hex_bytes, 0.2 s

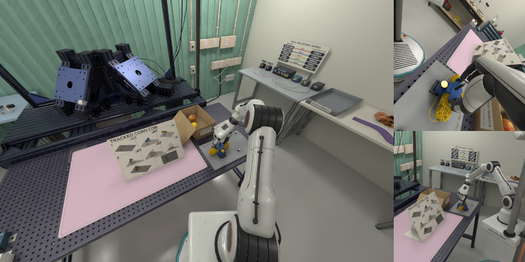R 170 748 615, -5 99 9, -88 0 -47, 43, tips 20 21 176, 21 109 177, 9 62 90, -14 59 80, -31 59 73. Base. Camera 848, 0 70 71, 100 0 0

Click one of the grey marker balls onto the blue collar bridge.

8277FD80A80482280BC917FF7A880F7FC85D80C8008008007FA80C7F6800800800800800800
